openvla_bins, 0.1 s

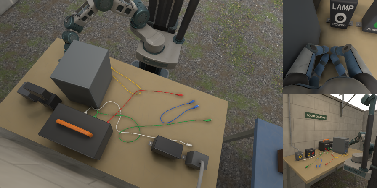R -453 -80 977, -18 93 32, -64 -36 68, 14, tips 0 -18 159, 16 0 158, 0 15 157, -15 0 158. Base. Camera 922, 9 -42 -90

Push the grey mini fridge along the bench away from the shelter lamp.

128 128 128 128 128 128 25 128 128 128 128 128 128 128 128 128 128 128 128 128 128 128
